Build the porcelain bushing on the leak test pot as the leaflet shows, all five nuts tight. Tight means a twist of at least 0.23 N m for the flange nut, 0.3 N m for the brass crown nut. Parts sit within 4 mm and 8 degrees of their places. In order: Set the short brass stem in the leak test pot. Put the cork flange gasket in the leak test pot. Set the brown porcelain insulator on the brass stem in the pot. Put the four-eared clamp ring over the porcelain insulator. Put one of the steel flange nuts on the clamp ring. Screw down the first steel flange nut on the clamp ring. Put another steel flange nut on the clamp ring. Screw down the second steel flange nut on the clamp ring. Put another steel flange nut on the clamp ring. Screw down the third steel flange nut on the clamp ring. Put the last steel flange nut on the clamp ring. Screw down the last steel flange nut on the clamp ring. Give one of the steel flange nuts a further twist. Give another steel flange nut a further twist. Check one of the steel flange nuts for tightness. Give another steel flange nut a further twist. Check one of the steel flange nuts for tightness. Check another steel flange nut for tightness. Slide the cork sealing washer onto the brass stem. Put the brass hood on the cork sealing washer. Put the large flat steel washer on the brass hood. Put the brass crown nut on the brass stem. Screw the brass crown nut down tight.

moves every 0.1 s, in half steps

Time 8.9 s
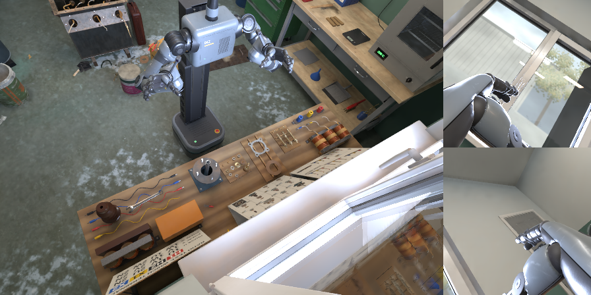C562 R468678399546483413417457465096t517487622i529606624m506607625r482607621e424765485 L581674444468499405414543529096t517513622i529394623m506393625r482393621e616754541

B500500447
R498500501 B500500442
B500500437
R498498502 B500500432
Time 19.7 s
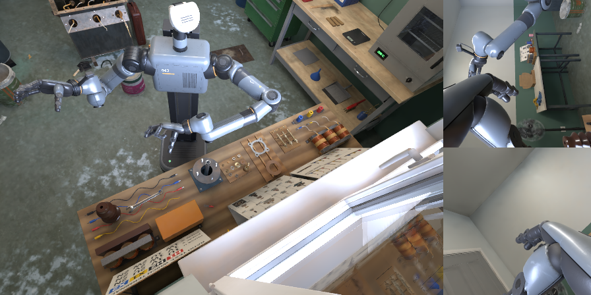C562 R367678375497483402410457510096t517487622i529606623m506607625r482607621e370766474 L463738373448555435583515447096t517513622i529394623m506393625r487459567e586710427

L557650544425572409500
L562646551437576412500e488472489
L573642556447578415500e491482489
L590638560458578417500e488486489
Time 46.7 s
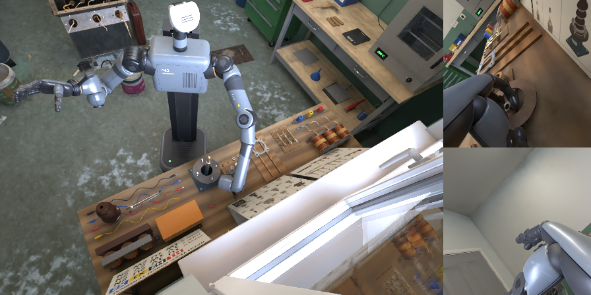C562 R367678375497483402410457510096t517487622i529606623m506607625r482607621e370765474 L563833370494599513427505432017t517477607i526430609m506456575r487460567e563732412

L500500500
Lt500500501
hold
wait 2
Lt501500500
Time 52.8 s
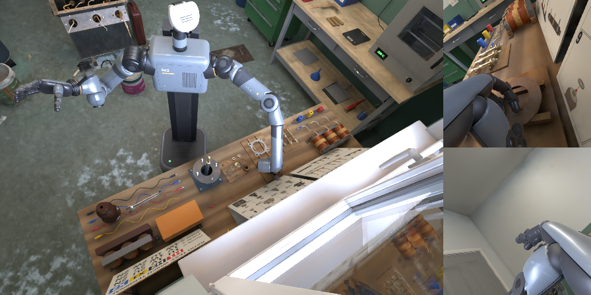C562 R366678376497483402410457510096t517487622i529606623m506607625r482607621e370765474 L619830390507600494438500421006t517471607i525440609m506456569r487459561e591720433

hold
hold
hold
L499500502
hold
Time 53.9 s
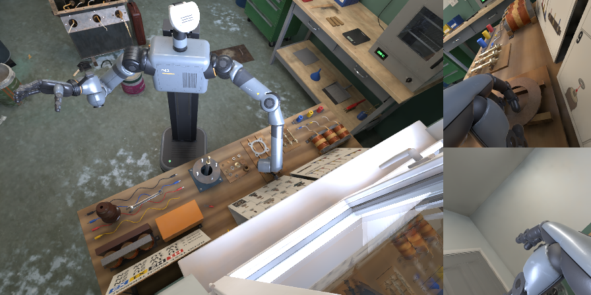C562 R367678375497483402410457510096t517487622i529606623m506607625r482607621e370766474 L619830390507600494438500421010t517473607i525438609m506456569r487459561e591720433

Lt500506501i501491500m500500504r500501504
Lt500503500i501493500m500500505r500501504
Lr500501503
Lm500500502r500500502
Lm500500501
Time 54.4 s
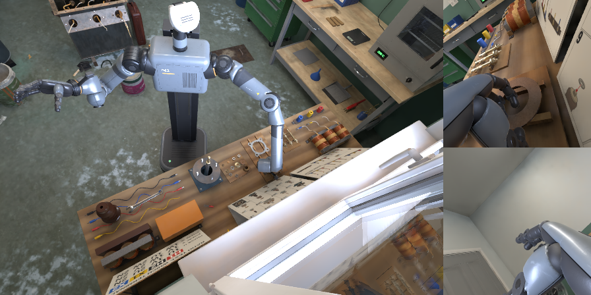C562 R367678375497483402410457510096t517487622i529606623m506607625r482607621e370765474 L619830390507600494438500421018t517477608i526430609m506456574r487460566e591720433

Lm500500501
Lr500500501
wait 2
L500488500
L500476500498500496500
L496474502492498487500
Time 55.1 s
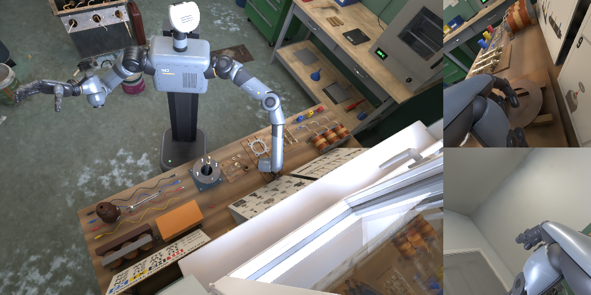C562 R367678375497483402410457510096t517487622i529606623m506607625r482607621e370765474 L619828390508599493438500421018t517477607i526430609m506456575r487460567e592718434

L492478504485494480500t500501500
L492484504481494475500
L492488504481494472500
L491490503479494471500
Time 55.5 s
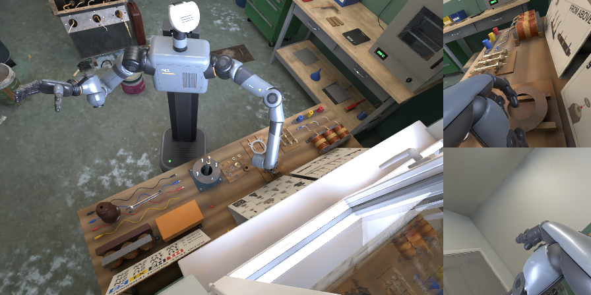C562 R367678375497483402410457510096t517487622i529606623m506607625r482607621e370766474 L618824390526595481441500419019t517478607i526430609m506456575r487460567e592713435

L491490503479494471500
L491490503479492471500
L491490503479492471500
L493492503481494475500
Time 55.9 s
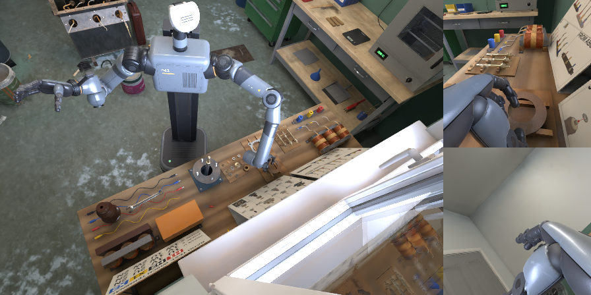C562 R367678375497483402410457510096t517487622i529606623m506607625r482607621e370766474 L617821390547582468445499416019t517478607i526430609m506456575r487460567e591713432

L495494504487496481500
L496498502494498488500
hold
hold
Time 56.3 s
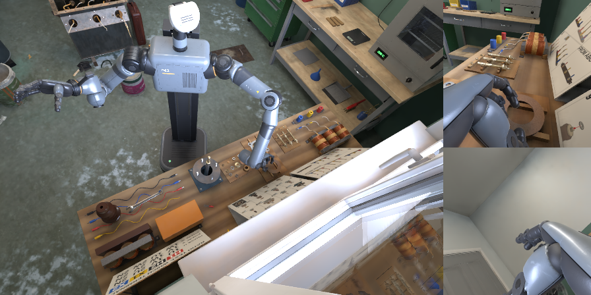C562 R367678375497483402410457510096t517487622i529606623m506607625r482607621e370766474 L617820390555575464447498415019t517478607i526430609m506456575r487460567e590714431

hold
Li500499500
Lt500502504i500496505
Lt500511512i501486514
Lt500524515i502474515
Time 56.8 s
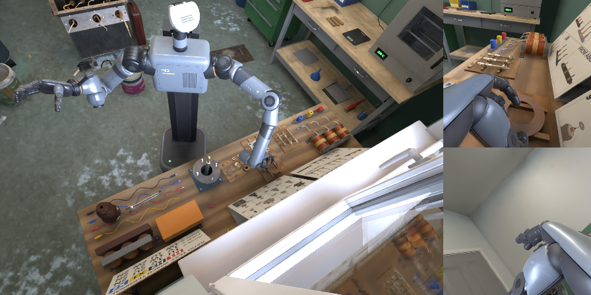C562 R367678375497483402410457510096t517487622i529606623m506607625r482607621e370765474 L617820390555576464447499415030t517485616i527419620m506456575r487460567e590714431

Lt500529510i502472508
Lt500523503
Li501492498
Lt500505499
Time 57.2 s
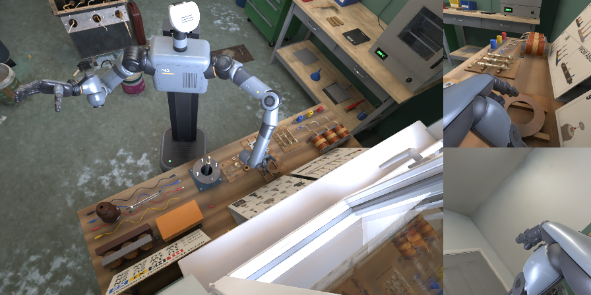C562 R367678375497483402410457510096t517487622i529606623m506607625r482607621e370766474 L617820390555576464447499415069t517512622i529396624m506456575r487460567e590714431

hold
Lt500498501i500502501
Lt500492502i499506500
Lt500488502i499510500
Lt500489501i499510500
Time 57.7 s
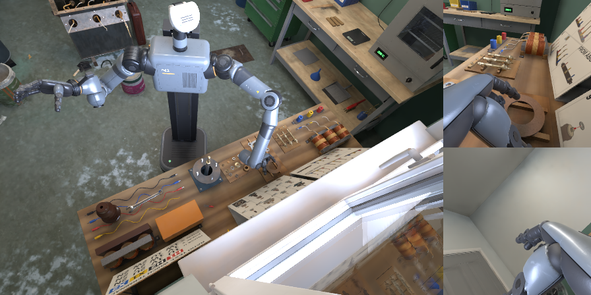C562 R367678375497483402410457510096t517487622i529606623m506607625r482607621e370766474 L617820390555576464447499415058t517505624i528405625m506456575r487460567e590714431

Lt500489500i499510500
Lt500491500i499510500
Lt500490499i499510499
Lt500490500i499510500
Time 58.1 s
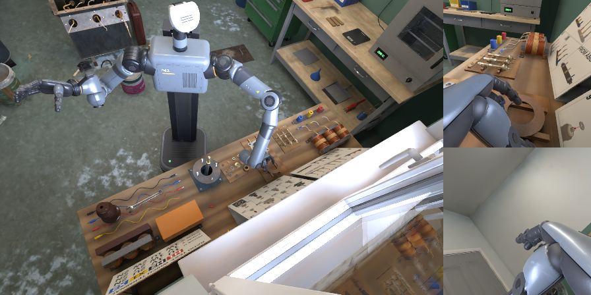C562 R367678375497483402410457510096t517487622i529606623m506607625r482607621e370766474 L617820390555576464447499415039t517493624i527418625m506456575r487460567e590714431

Lt500490500i499511500
Lt500490500i500505500
Lt500492500i500505500
Lt500501499i499505499r500500499
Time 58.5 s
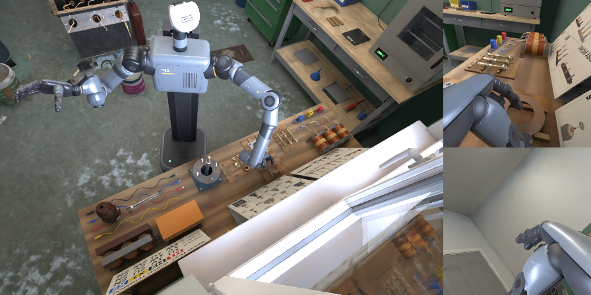C562 R367678375497483402410457510096t517487622i529606623m506607625r482607621e370766474 L617820390555576464447499415023t517481624i526427625m506456575r487460567e590714431

Lt500500499i499507499m500500497r500500497
Lt500501500i500501500m500500501r500499500
Lt500495500i500502500m500500499r500499500
Lt500499501i500497501m500500502r500500502
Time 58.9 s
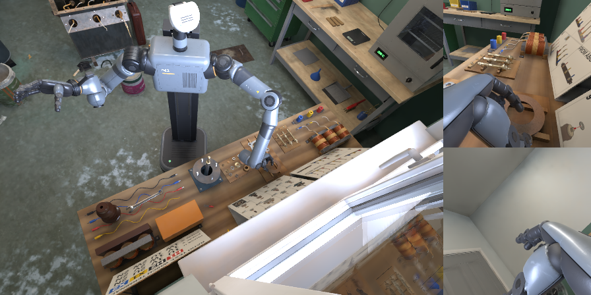C562 R367678375497483402410457510096t517487622i529606623m506607625r482607621e370766474 L617820390555576464447499415020t517481623i525431625m506456574r487459566e590714431

Lt500498500
Li500497500m500500501
hold
Lt500499500
L503512500496500502500
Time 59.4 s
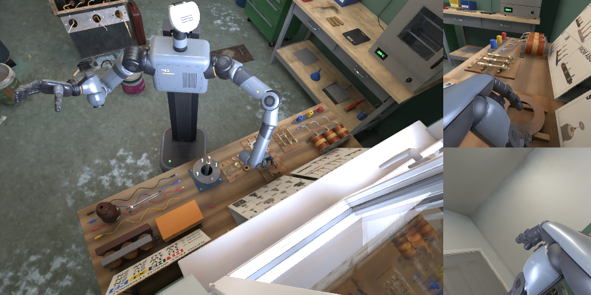C562 R367678375497483402410457510096t517487622i529606623m506607625r482607621e370766474 L617820390555575464447498415019t517478623i526429625m506456575r487460567e590714431

L507524497494500505500
L508530499495500507500t500496499i500504499m500500498r500500498
L507530497497500505500t500499500i500501500m500500499r500500499
L503528500498500503500t500497500i500503500
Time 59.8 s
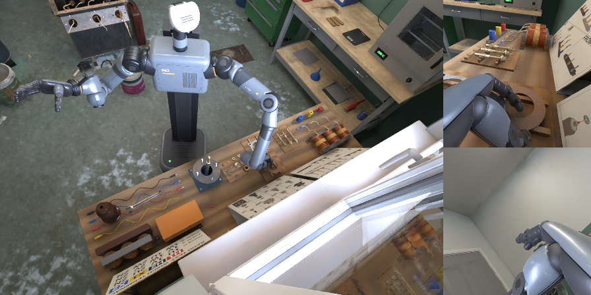C562 R367678375497483402410457510096t517487622i529606623m506607625r482607621e370766474 L618827390552576462447493415016t517476623i526431624m506456574r487460566e589717431

L500520500t500501501i500499501m500500501r500500501
L500510500t500501500
hold
L500506500t500501500r500500501
hold
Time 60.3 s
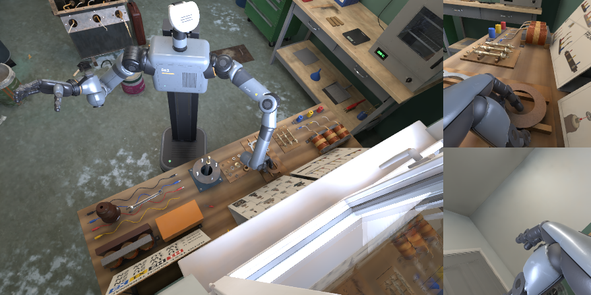C562 R366678375497483402410457510096t517487622i529606623m506607625r482607621e370765474 L618828390551577462447493415018t517477623i526430625m506456575r487460566e589719430

hold
L500506497500500503500
L500506497504500508500
L500506497506498509500
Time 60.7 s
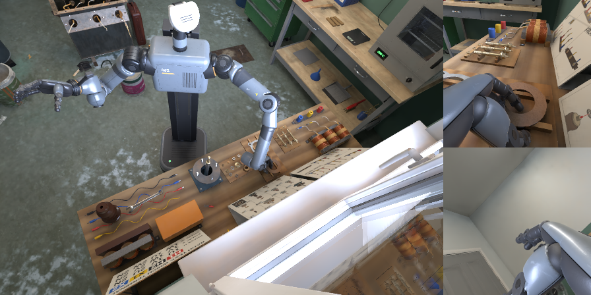C562 R366678375497483402410457510096t517487622i529606623m506607625r482607621e370766474 L618829390548580464448494415018t517478624i526430625m506456575r487460567e589719431

L501506496506498509500
hold
hold
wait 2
L500500500t499500500i500501500
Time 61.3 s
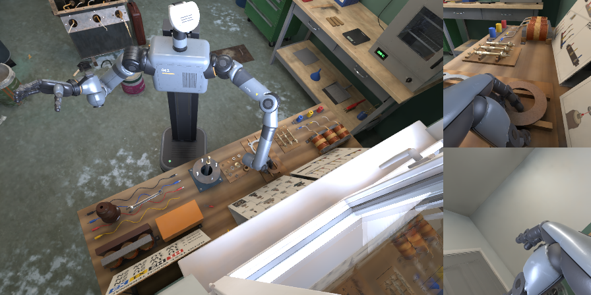C562 R367678375497483402410457510096t517487622i529606623m506607625r482607621e370766474 L618829389546582466448494415017t517477624i526430625m506456575r487460567e589719431

L500498500500500500500t500497500i500504500
Lt500495500i500506500
Lt500495500i500506500
Lt500496500i500506500
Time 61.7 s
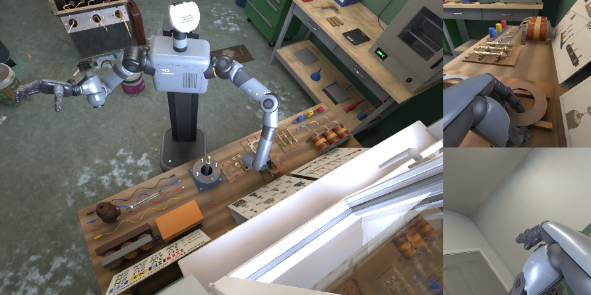C562 R367678375497483402410457510096t517487622i529606623m506607625r482607621e370766474 L618829389546582466448494415010t517472624i525436625m506456575r487460567e589719431

Lt500496500i500507500
Lt500496500i500507500
Lt500498499i500504498r500500499
Lt501495498i500506497m500500497r500500497
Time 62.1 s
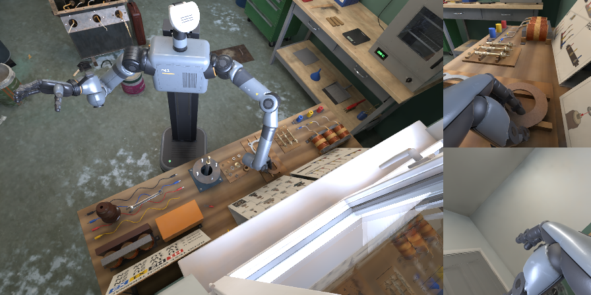C562 R367678375497483402410457510096t517487622i529606623m506607625r482607621e370765474 L618829389546582466448494415008t517472624i525440625m506456575r487460567e589718431

hold
Lt501492499i500507499m500500497r500500497
Lm500500497r500500497
hold
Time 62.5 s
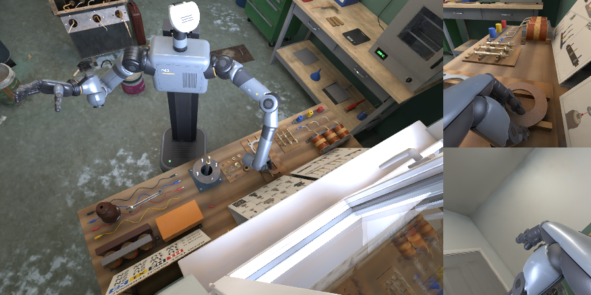C562 R367678375497483402410457510096t517487622i529606623m506607625r482607621e370765474 L618829389546582466448494415007t517471624i525440626m506456570r487460563e589718431

Lm500500497r500500497
hold
L500492500
L500484500i499507497m500500498r500499499
L500476500
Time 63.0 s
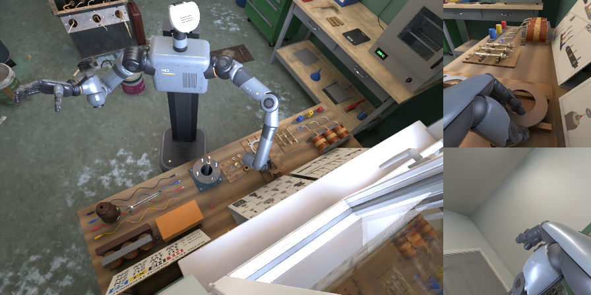C562 R367678375497483402410457510096t517487622i529606623m506607625r482607621e370766474 L618827389546582466448494415007t516471624i525440626m506456568r487460560e590717431

L499472502
L502470501
L502472501
L500484500
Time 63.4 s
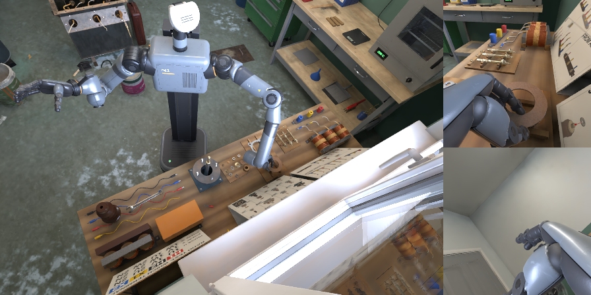C562 R367678375497483402410457510096t517487622i529606623m506607625r482607621e370766474 L618821389546582466448494415007t516471624i525440625m506456567r487459560e592713434

hold
hold
L486490500
L468476497499500502500
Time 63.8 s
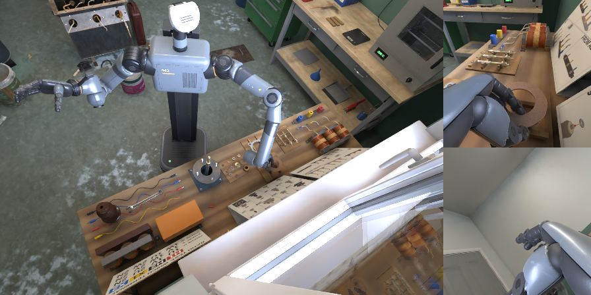C562 R367678375497483402410457510096t517487622i529606623m506607625r482607621e370766474 L617820389546582466448494415007t516471624i525440625m506456567r487459560e592712434

L449460493499498502500e496474495
L432450492499496502500
L421442491496496502500
L416438491
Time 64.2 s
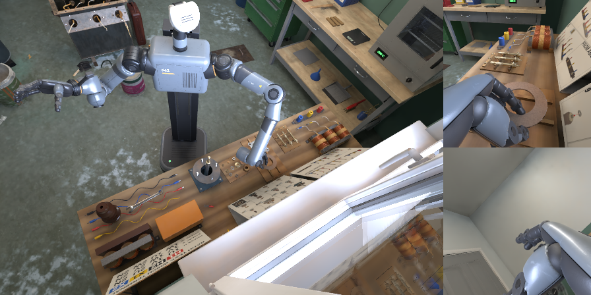C562 R367678375497483402410457510096t517487622i529606623m506607625r482607621e370765474 L603809388545582465450491414007t516471624i525440625m506456567r487459560e592705434

L416438491498498503500
L416440491498496503500
L415438489496496502500
L416438488497496500500
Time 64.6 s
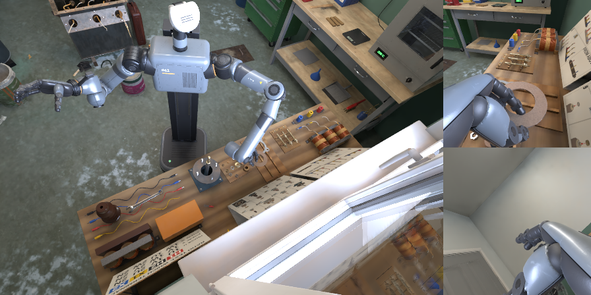C562 R367678375497483402410457510096t517487622i529606623m506607625r482607621e370765474 L584796386544582464452488413007t516471624i525440625m506456567r487459560e590700432

L416438488497496501500
L416438491498496503500e476476476
L416440491498498503500
L416438491496498502500
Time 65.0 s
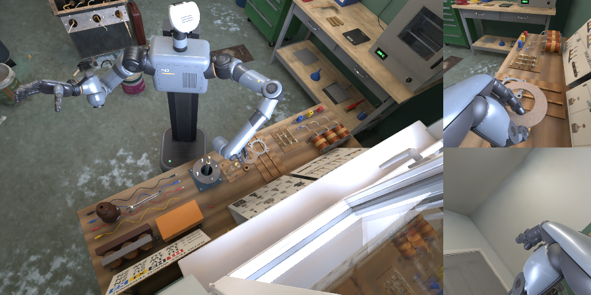C562 R367678375497483402410457510096t517487622i529606623m506607625r482607621e370766474 L566782383544582463454485412007t516471624i525440625m506456567r487459560e585696427

L416438491496496502500
L416438491
L416438488498496503500e450460467
L416440488e440444468
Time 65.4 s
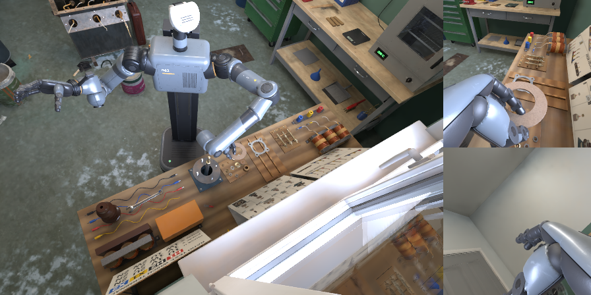C562 R367678375497483402410457510096t517487622i529606623m506607625r482607621e370766474 L547768381543582463457482412007t516471624i525440625m506456567r487459560e576690420

L416444488496498502500e433446470
L417452483e433456473
L419468476499498502500e423464471
L424484469499498502500e424484469
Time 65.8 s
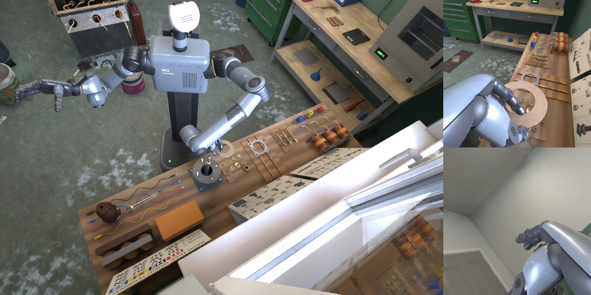C562 R367678376497483402410457510096t517487622i529606623m506607625r482607621e370765474 L529758377543582462458480411007t516471624i525440625m506456567r487459560e561680414

L429498463e431504469
L434508462e437518471
L447510468e447518478
L463508477t503493498
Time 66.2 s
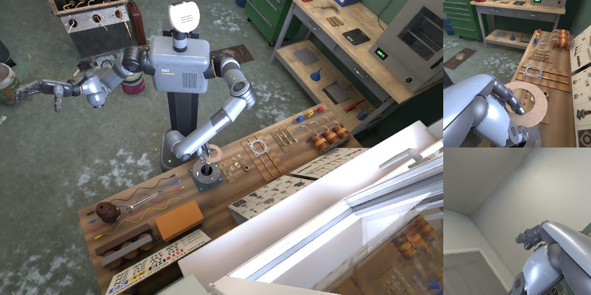C562 R366678375497483401410457510096t517487622i529606623m506607625r482607621e370766474 L514759370543582462459480411007t516471624i525440625m506456567r487459560e547683408

L482504487
hold
hold
hold
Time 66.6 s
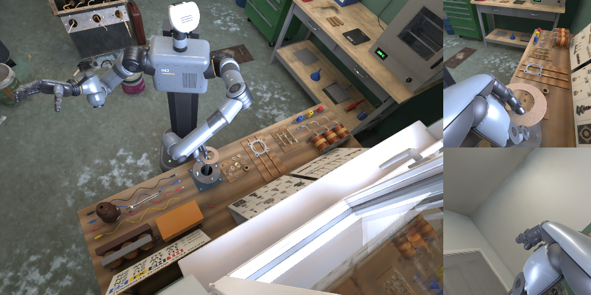C562 R367678375497483402410457510096t517487622i529606623m506607625r482607621e370766474 L512759368543582462459480411007t518471624i525440625m506456567r487459560e544684407

L501514498503500500500
L499532494507500497500
L499550494509500494500
L499560494509500494500
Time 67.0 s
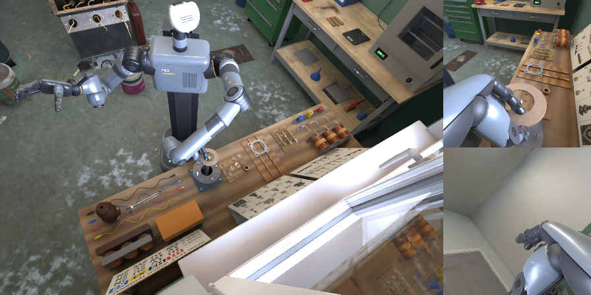C562 R367678375497483402410457510096t517487622i529606623m506607625r482607621e370766474 L512766368544583465458485410007t518471624i525440625m506456567r487459560e542688405

L501568496509500494500
L501570498508500496500
L500570500506502495500t500493498
L500570500506502495500
